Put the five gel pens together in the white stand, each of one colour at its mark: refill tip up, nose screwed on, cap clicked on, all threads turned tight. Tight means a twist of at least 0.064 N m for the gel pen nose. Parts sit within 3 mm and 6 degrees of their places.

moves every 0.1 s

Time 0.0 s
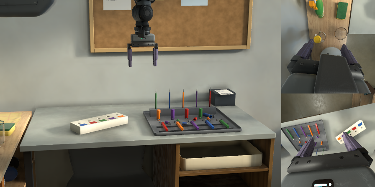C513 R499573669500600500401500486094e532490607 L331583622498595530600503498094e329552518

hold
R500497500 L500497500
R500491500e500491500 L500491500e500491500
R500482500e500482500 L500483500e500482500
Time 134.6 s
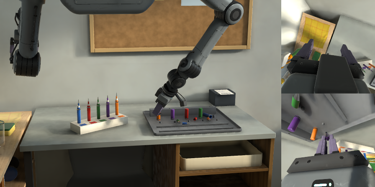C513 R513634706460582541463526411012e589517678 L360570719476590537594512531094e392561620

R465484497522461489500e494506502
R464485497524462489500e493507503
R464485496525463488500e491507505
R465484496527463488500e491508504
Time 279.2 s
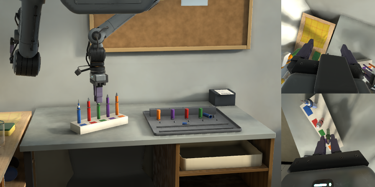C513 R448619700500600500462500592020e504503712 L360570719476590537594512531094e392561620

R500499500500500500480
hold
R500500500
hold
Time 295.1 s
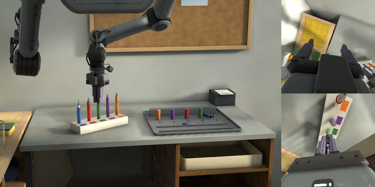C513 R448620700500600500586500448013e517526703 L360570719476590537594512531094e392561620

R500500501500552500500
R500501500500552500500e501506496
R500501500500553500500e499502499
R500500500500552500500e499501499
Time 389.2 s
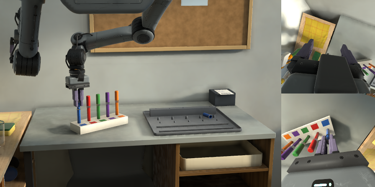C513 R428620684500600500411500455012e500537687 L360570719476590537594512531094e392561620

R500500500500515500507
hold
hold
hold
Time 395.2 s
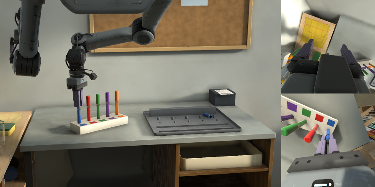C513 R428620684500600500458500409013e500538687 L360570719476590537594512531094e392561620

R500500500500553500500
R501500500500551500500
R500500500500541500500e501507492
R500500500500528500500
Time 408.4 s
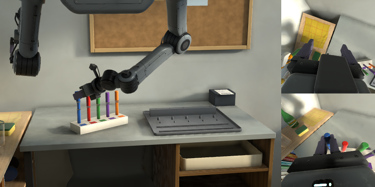C513 R426609685428544553559500581017e536547681 L360570719476590537594512531094e392561620

hold
R500501500
R500502500
R499503501
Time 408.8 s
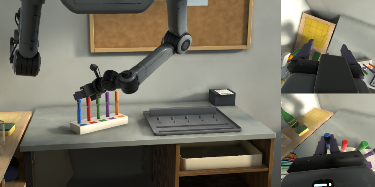C513 R426610685428544553559500581017e536547681 L360570719476590537594512531094e392561620

R498503501
hold
hold
hold
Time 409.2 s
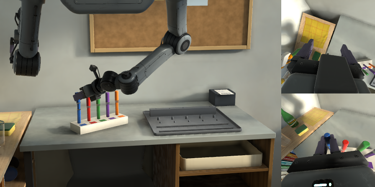C513 R426611685428544553559500581017e536547681 L360570719476590537594512531094e392561620

R500500501502500503500
R501500500504500506500
R501501499505500507500
R501502499506500508500e499509485
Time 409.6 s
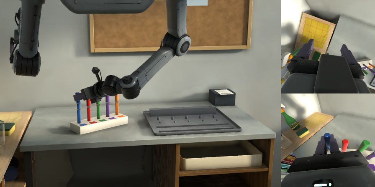C513 R426611685424535555559500581017e535549678 L360570719476590537594512531094e392561620

R501503499506500507500
R502505499504500506500e501509484
R501506500503500504500
R501508499
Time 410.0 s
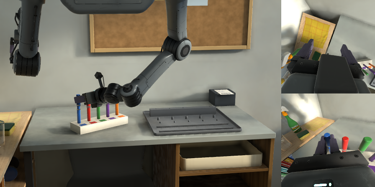C513 R427613685422525557559500581017e535553672 L360570719476590537594512531094e392561620

R500508499
R500508500
R500507500
R500506500
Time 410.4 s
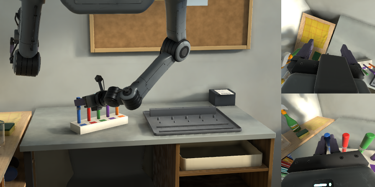C513 R426616685422525557559500581017e534554670 L360570719476590537594512531094e392561620

R500507500
R501508499
R501508500
R501507500
R501504500
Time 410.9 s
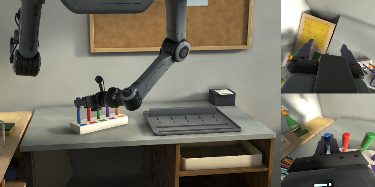C513 R426616685422524557559500581017e533554669 L360570719476590537594512531094e392561620

R501500500
R501497500
R500494500
R500495500
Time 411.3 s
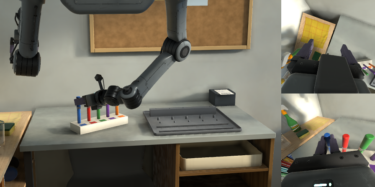C513 R426615685422526557559500581017e534554670 L360570719476590537594512531094e392561620

hold
hold
hold
R500503500
R500506500500500500510
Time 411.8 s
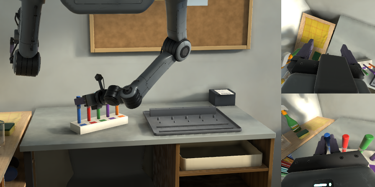C513 R427615685422525557559500581017e535554670 L360570719476590537594512531094e392561620

hold
hold
R500500500
hold
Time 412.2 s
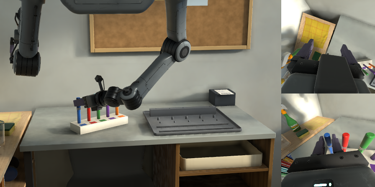C513 R427616685422525557559500581027e534554670 L360570719476590537594512531094e392561620

hold
hold
hold
R504496497
R509490493
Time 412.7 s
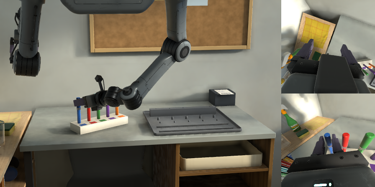C513 R427615684422525557559500581027e535554670 L359570719476590537594512531094e392561620

R515485490
R518480488500500500533
R519473486e526495499
R519468486e528495497
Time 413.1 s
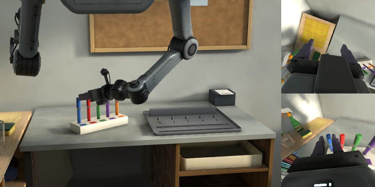C513 R434606679422526557559500581027e544552671 L360570719476590537594512531094e392561620

R517468487
R514470490e521495498
R509473494e520496493
R506478496e514497494
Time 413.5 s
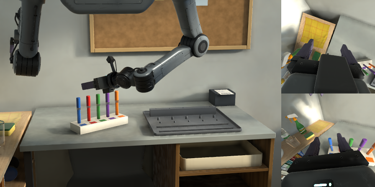C513 R441593674422526557559500581060e554549670 L360570719476590537594512531094e392561620

R503484498
R501489500
R500495500
hold
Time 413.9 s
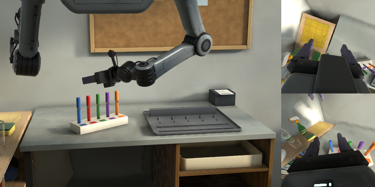C513 R442588674422526557559500581060e556549669 L360570719476590537594512531094e392561620

hold
hold
hold
hold
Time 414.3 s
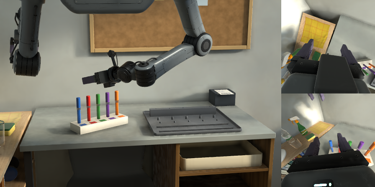C513 R442588674422525557559500581060e556549669 L360570719476590537594512531094e392561620

hold
hold
hold
hold
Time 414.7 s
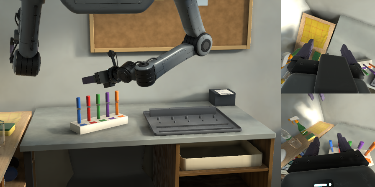C513 R442588674422525557559500581060e556549669 L360570719476590537594512531094e392561620

done
